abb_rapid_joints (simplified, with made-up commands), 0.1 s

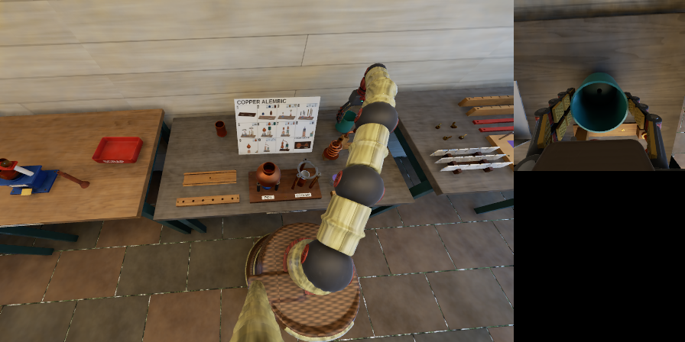R joints 28 63 9 36 0 71 -28, 769 -393 85, 0 1 -100, 0 -100 -1, 90. Torso joints 120. Base. Camera 46 182 873, 46 -3 -89, -6 -100 0
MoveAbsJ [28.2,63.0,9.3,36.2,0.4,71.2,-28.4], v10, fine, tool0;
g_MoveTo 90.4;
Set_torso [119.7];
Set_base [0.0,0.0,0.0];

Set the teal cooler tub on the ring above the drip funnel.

MoveAbsJ [28.2,61.0,8.0,36.3,0.4,74.2,-28.4], v200, fine, tool0;
g_MoveTo 85.2;
